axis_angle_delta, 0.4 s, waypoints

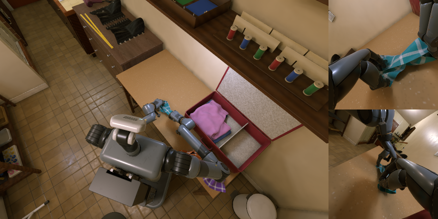R 462 -73 41, 19 28 -94, 51 79 34, 0, tips 17 46 123, 24 56 124, 6 44 123, -14 42 56. L 539 49 21, 17 -5 -98, -96 21 -18, 35, tips 16 -21 123, 26 -72 124, 6 -72 124, -13 -40 67. Base. Camera -77 -187 1218, 45 15 -88, 32 -95 0

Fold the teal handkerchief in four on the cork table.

right position: 0.0 -0.1 0.1; rotation: 0.84 -0.55 0.00 8.0; thumb: 0.5 3.2 -1.8; index: -0.1 -1.7 -0.7; middle: 0.0 -1.3 -0.9; ring: 0.0 0.0 0.0
left position: 0.1 0.4 -0.2; rotation: 0.01 -0.03 1.00 12.6; gripper: 3.5; thumb: 0.1 0.0 0.1; index: 0.0 0.0 0.0; middle: 0.0 0.0 0.0; ring: 0.0 0.0 0.0
base: 0.0 0.0 0.0
